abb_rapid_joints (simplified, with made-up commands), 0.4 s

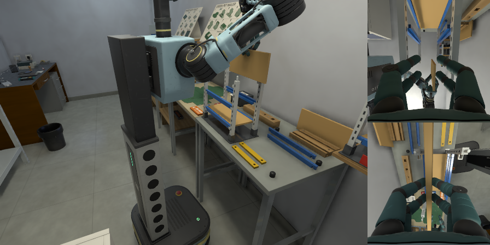R joints 134 34 -103 101 -58 94 75, 423 -109 1207, 9 -2 -100, -98 18 -9, 3, tips 19 -8 130, 19 11 131, -19 11 131, -19 -8 130. L joints 58 66 -61 92 -33 78 4, 449 178 1075, -17 -92 -34, 98 -18 0, 30, tips 18 23 131, 19 -23 131, -19 -23 131, -19 23 131. Torso joints 731. Base. Camera -312 -763 1350, 44 76 -47, 86 -52 -3
T_ROB_R: MoveAbsJ [133.8,34.0,-103.4,101.1,-58.2,94.3,74.6], v10, fine, tool0;
T_ROB_R: g_MoveTo 2.6;
T_ROB_R: Set_thumb [18.7,-8.2,130.0];
T_ROB_R: Set_index [18.6,10.5,131.2];
T_ROB_R: Set_middle [-18.6,10.6,130.8];
T_ROB_R: Set_ring [-18.6,-8.2,130.2];
T_ROB_L: MoveAbsJ [58.5,65.5,-61.5,91.9,-33.0,77.9,4.1], v10, fine, tool0;
T_ROB_L: g_MoveTo 30.1;
T_ROB_L: Set_thumb [18.4,22.9,131.4];
T_ROB_L: Set_index [18.6,-23.3,131.5];
T_ROB_L: Set_middle [-18.6,-23.1,130.9];
T_ROB_L: Set_ring [-18.6,22.9,130.9];
Set_torso [730.6];
Set_base [0.0,0.0,0.0];

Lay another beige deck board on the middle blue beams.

T_ROB_R: MoveAbsJ [128.2,22.2,-103.5,100.4,-59.4,85.7,83.7], v300, fine, tool0;
T_ROB_R: g_MoveTo 0.0;
T_ROB_R: Set_thumb [18.6,23.8,107.9];
T_ROB_R: Set_index [18.6,-36.7,86.9];
T_ROB_R: Set_middle [-18.6,-35.3,86.8];
T_ROB_R: Set_ring [-18.6,34.9,89.0];
T_ROB_L: MoveAbsJ [58.4,65.6,-61.5,92.0,-33.0,77.8,4.1], v10, fine, tool0;
T_ROB_L: g_MoveTo 29.7;
T_ROB_L: Set_middle [-18.6,-22.9,131.0];
T_ROB_L: Set_ring [-18.6,23.0,130.9];
Set_base [0.0,0.1,0.0];
